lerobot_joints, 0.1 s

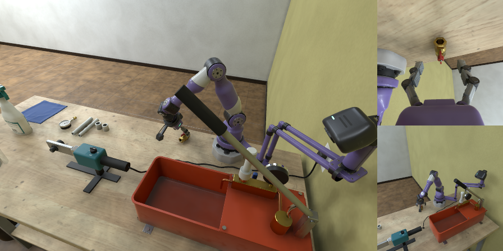R joints 16 21 118 39 59 108, 166 -152 73, -46 -20 -87, 41 -91 0, 68. Camera 471 497 684, -36 -69 -63, -89 45 2
{"j1.pos": 16.1, "j2.pos": 20.7, "j3.pos": 117.6, "j4.pos": 39.3, "j5.pos": 59.4, "j6.pos": 108.4, "grip.pos": 83}

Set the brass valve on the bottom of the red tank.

{"j1.pos": 16.9, "j2.pos": 21.9, "j3.pos": 118.7, "j4.pos": 37.3, "j5.pos": 57.2, "j6.pos": 110.2, "grip.pos": 73}
